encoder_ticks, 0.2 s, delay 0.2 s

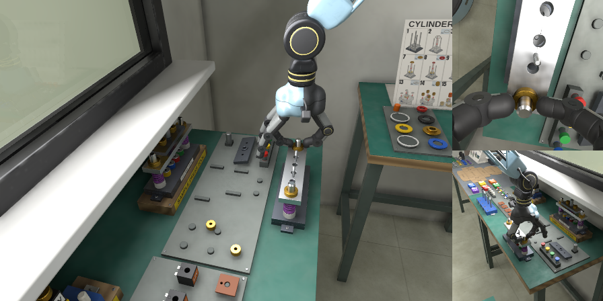R joints 28 50 24 98 -30 40 -5, 737 -123 95, -2 0 -100, 95 31 -2, 22, tips 0 -26 159, 30 94 176, 0 19 160, -30 94 176. Torso joints 568. Camera 611 511 561, 37 -71 -60, -90 -42 -7
2364,2618,2325,3164,1709,2498,1986,22,0,-26,159,30,94,176,0,19,160,-30,94,176,568

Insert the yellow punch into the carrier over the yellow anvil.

2377,2644,2327,3104,1710,2537,1943,22,0,-25,159,30,109,168,0,21,160,-30,112,167,568
